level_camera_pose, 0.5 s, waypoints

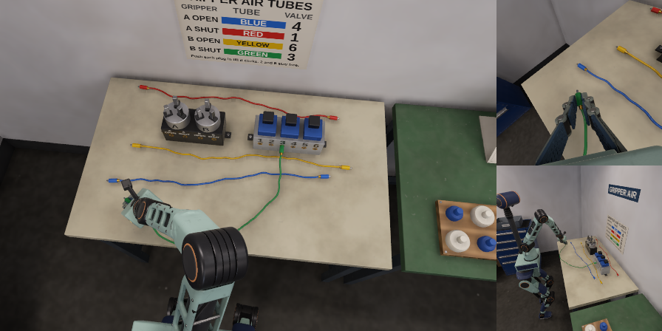R -362 1113 334, -49 80 35, 58 0 81, 13. Base. Camera 1186, 1 92 38, 100 -1 0
R409778333451580535558500581013 B500500500

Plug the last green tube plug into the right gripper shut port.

R443778356477580556593500538000
